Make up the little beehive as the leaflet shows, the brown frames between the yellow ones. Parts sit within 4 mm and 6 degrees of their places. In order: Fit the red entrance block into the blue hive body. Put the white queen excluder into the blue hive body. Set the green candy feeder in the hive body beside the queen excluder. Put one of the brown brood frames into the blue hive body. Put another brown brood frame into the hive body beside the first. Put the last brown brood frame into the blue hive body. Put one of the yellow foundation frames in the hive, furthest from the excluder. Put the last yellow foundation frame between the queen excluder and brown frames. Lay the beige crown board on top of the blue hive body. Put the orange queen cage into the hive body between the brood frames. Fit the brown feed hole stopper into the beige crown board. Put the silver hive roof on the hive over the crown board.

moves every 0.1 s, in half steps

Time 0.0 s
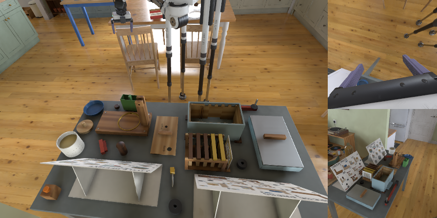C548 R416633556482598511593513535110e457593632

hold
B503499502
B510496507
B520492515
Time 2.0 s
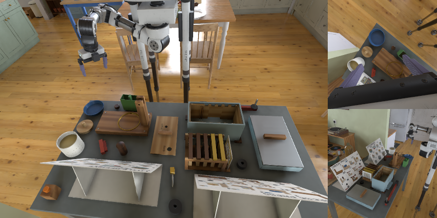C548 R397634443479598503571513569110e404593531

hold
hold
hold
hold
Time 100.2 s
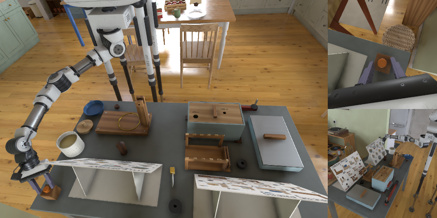C548 R352698315520587454408500461045e350639431

hold
hold
R500500500500500500492
hold
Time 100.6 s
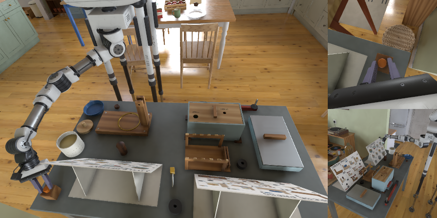C548 R352698315520587454408500461029e350638431

R500500500500500500492
hold
R500500500500500500492
hold
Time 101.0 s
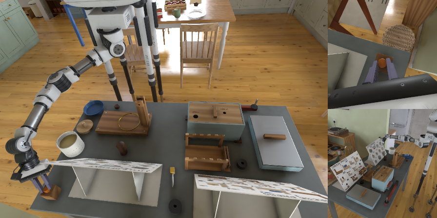C548 R352698315520587454408500461022e350638431

R500500500500500500492
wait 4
R503500501
hold
hold
hold
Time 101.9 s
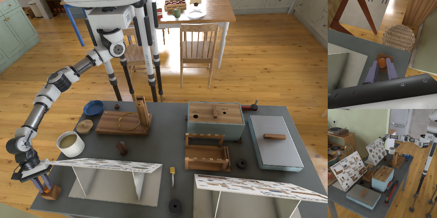C548 R352698315520587454408500461022e350638431

R500454500
R500408500
R498382501
R503388508
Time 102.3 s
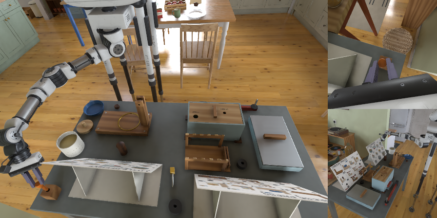C548 R352680315520586454408500461022e348631432

R512402538
R522414571
R523420592
R527422595
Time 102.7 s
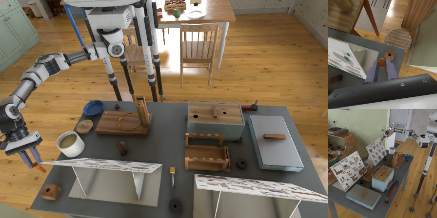C548 R356661330520586453408500461022e339621444

R528424594
R532424593
R542430591
R557436590
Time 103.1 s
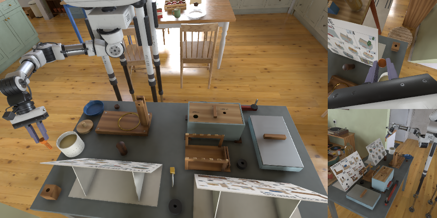C548 R364646349520586454408500461022e332612460

R574448584e489466551
R588458576e495468538
R599470566e501468521
R607480559500498500500e505468509
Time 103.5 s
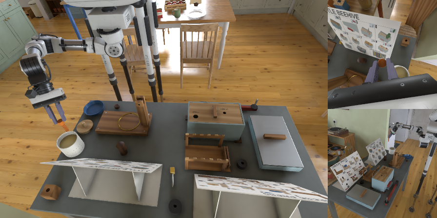C548 R383638364520586454408500461022e331604469

R612488555e509470497
R615490551e514468486
R615490551e520462478
R615488551e524458472
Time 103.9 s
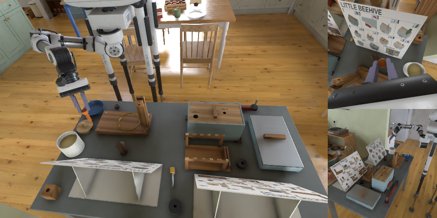C548 R406635374520586454408500461022e333597467

R615490551e525470459
R614490549e527490441
R612490550e531498429
R612490550e540498419
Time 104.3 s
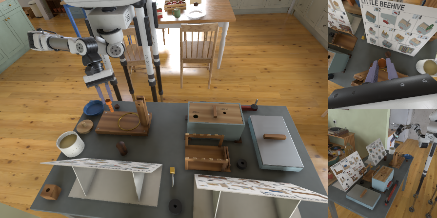C548 R430633385520586454408500460022e339593456

R612488550e552490415
R612490550e565488410
R612490550e576498401
R613490552e591510394
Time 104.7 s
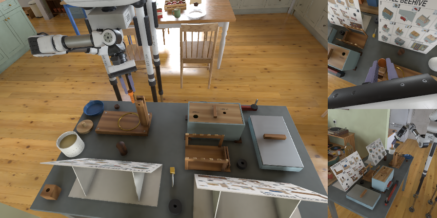C548 R454631395520587454408500460022e352591437

R614490549e604502402
R614488549e617502408
R613488552e624488426
R612488550e628488438
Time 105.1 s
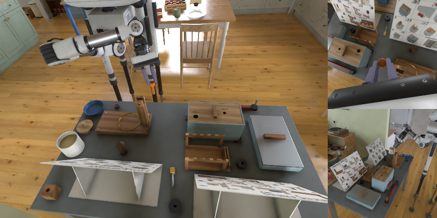C548 R478628405519587454408499460022e375591418

R612490550e635488450
R613490552e635480467
R612490550e630472484
R614492548e635496484
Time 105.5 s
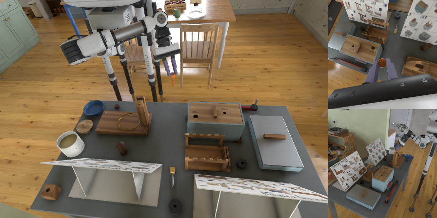C548 R502626416519587454408499461022e404586411

R616502538e634512489
R619516526501500497500e626510500
R617530510e610510508
R611544495
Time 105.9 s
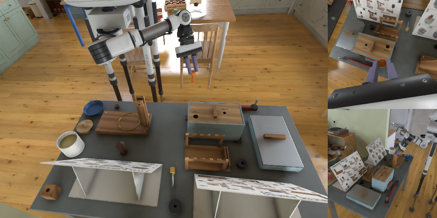C548 R526631420519587454408500461022e430588410

R604560476
R598568464
R591574458
R588574455
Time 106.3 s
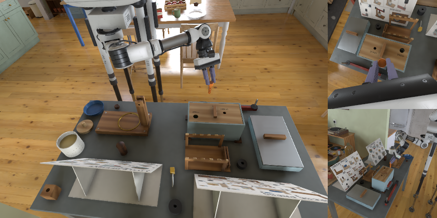C548 R546645413519587454408499461022e448596412

R588576455
R582572457
R553546470
hold
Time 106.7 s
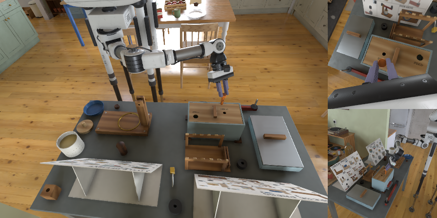C548 R560657406519587454408500461022e460605415

R500500496
R497500499
hold
hold
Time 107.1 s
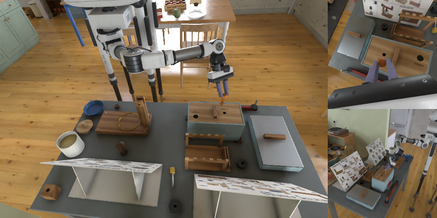C548 R560657406520587454408500460022e460605415

R508502469
R516506445
R516516451
R508526476
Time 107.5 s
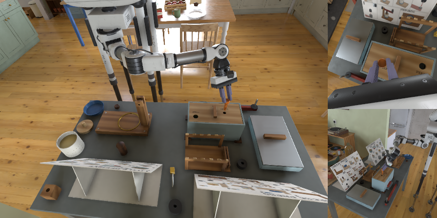C548 R562659398520587454408500461022e461607415

R503530490
R500534496
R500554500
R501572502
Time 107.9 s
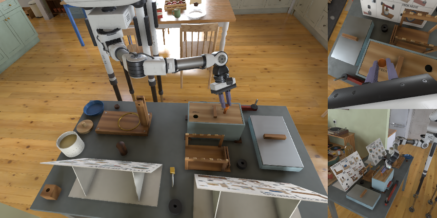C548 R562669397520587454408500461022e461611415

R500566500
R500546500
R498522501
R500508500
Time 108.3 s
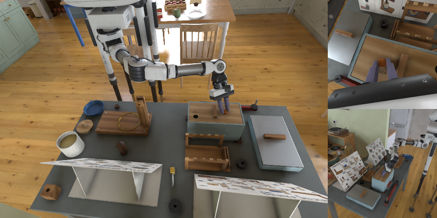C548 R562677397520586454408500460022e462616414

hold
R500502500
R500502500500500500514
hold
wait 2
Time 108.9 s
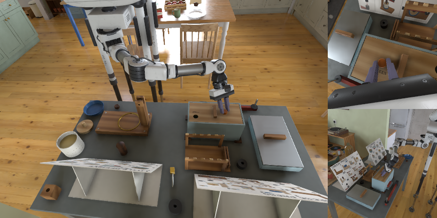C548 R562677397520586454408500460031e462616414

hold
hold
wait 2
R500454500
R500414500
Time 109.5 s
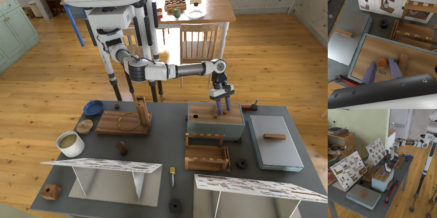C548 R562674397520587454408500461036e462614414

R499428503
R501474502
hold
hold
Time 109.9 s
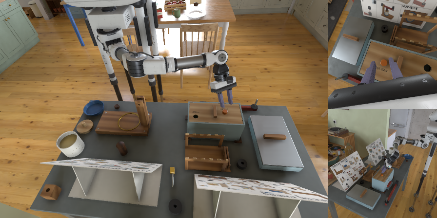C548 R563665397520587454408500461036e461610415

R498500501
B499502500
B498506500
B496510500
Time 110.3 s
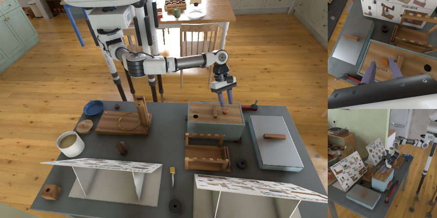C548 R563665397520587454408500461036e462610415

B494514500
B492518500
B491522500
B490525500
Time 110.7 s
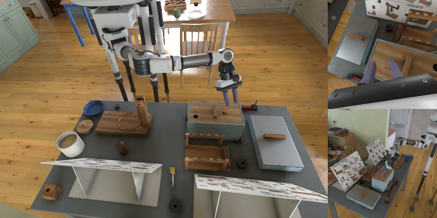C548 R571665399520586454408500461036e470610417

B489528500
B487531499
B486535499
B485537500
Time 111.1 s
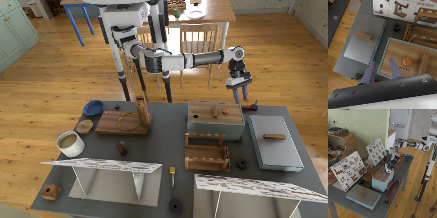C548 R584665402520587454408500461036e483610420

B484540500
B483541500
B482543500
B481544500
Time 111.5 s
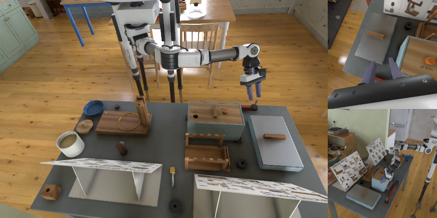C548 R602665407520587454408500461036e501610425

B481546499
B481546499
B481546500
B481546500
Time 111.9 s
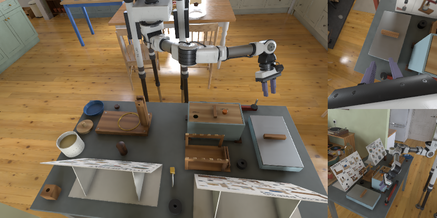C548 R622665412520587454408500461036e521610431

B482546500
B482545499
B482543500
B482542500
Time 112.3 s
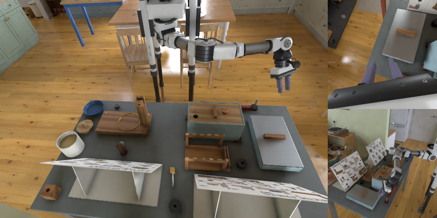C548 R641665417520587454408500461036e540610436

B484540500
B485538499
B486535500
B486532500
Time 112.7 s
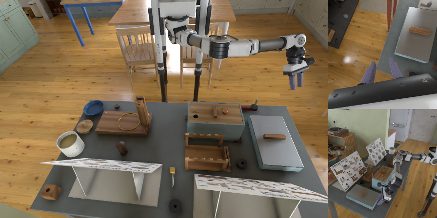C548 R658665422519587454408500461036e557610440

B488529500
B489525499
R499500498 B491522500
B493518500
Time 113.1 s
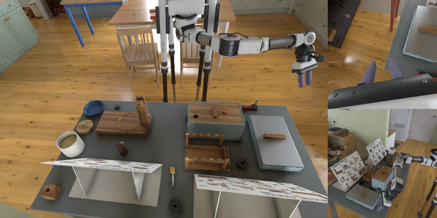C548 R669665425519587454408500461036e568610443

B494515500
B496511500
B497507500
hold
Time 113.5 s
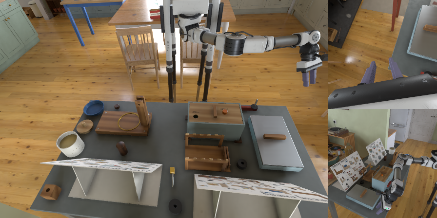C548 R675665426519587454408500461036e574610444

hold
R491498499500500500504
R455488489500506500500
R415474478500512500508
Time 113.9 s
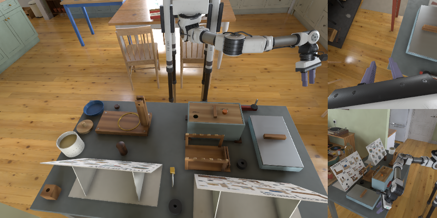C548 R671664425519587453407500462036e571609443

R392466474502514499500
R387468476503512501503
R386476480503512501500
R384480485501512502500
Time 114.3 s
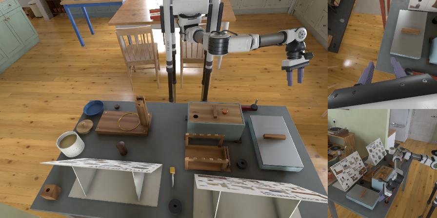C548 R648658421515587453404500471048e550603436

R381484491501514502500
R381488495503516501503
R380494499503518501500
R380498504503518501500
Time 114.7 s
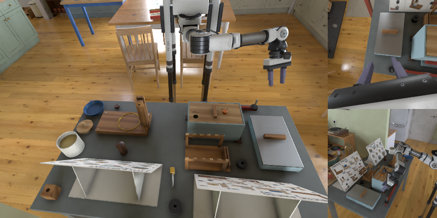C548 R624655420510587452402501481051e529600435

R379502507503518501500
R379502507503518501500
R379502508503516501500
R381500508503516501500
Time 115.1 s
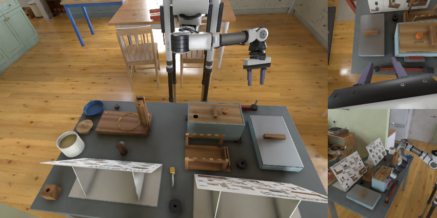C548 R599655422504588452400501493051e508598438

R381500508503516501500
R379500507503516501503
R379502508503516501500
R381502508503516501500
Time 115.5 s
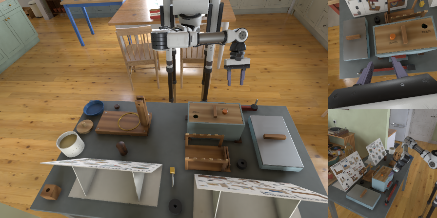C548 R574655423499588453400501504051e485598447

R381502508501516502500
R381500508501516502500
R381500508503516501500e403520585
R381500508503516501500e408526592
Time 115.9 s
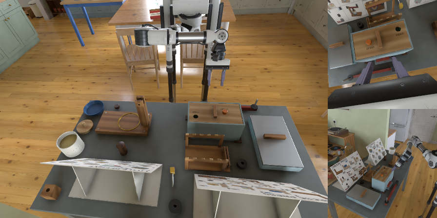C548 R550655425493589454401501515054e464601463

R382502510503516501500
R382500510503516501500
R382500510503516501500
R381500508500514500500
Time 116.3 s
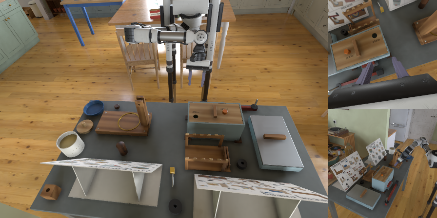C548 R525655427488589457403500526054e448606486

R383502507500514500500
R381500508503516501503
R384500509503516501500
R384500509502516499500
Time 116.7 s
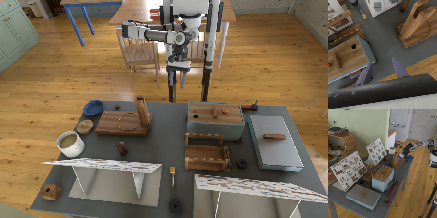C548 R500655429484590459407500536054e440612510

R382500510500516500500
R382500510501516502500
R384500509503516501500
R383500507502516499500
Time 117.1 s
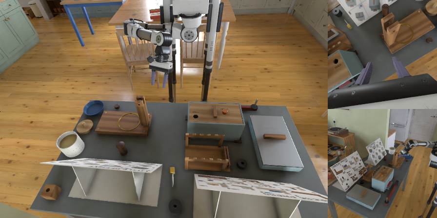C548 R476655432480590462411500546057e439616528

R381500508500516500500
R382500510500516500500
R383506513502518499500
R385516513502522499500
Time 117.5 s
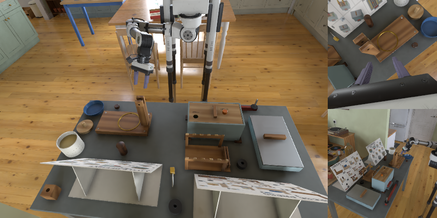C548 R451656434477591465418501557057e440619539

R390532515501518502500
R397546517501510502500
R406562522500508500500
R413574524500508500500
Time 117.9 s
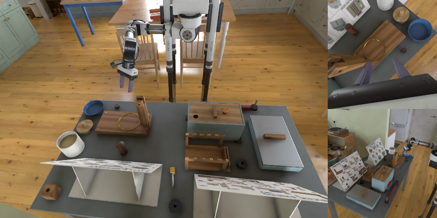C548 R429665438474591468423500564057e441625545

R424584524500508500500
R431588526500508500500
R435590526500510500500
R435592526501510502500
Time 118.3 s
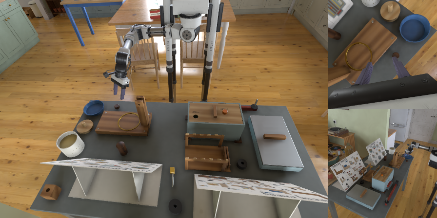C548 R414683443472591470428501569057e443634550

R435592526500508500500
R439586525500508500500
R461554516
R487520505
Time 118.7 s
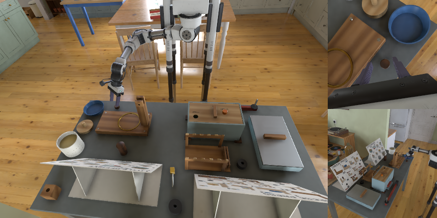C548 R403700448471591472431500573057e445642551

hold
hold
hold
R505524507
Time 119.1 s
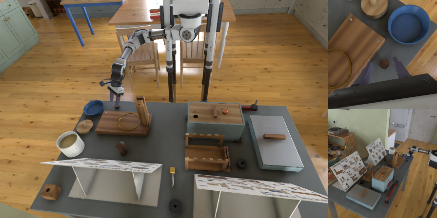C548 R403700448470591472431500573057e445642551

R507546514
R507550512e512534508
R504538505
R502522499
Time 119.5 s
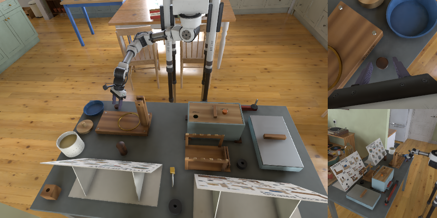C548 R404710450470591472431500573057e447648552

R500508500
hold
R500500500502500499492
hold
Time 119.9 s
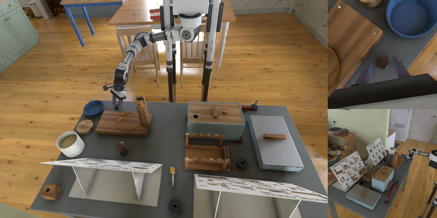C548 R404710450471592473431500573057e447648552

R500500500500500500500
R500500500
hold
R500500500500500500492
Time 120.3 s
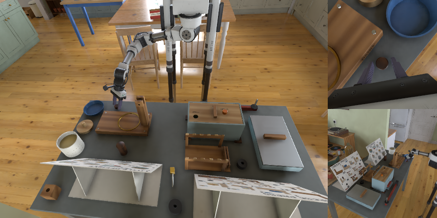C548 R404710450471591472431500573042e447648552

hold
R500500500500500500492
hold
R500500500500500500492
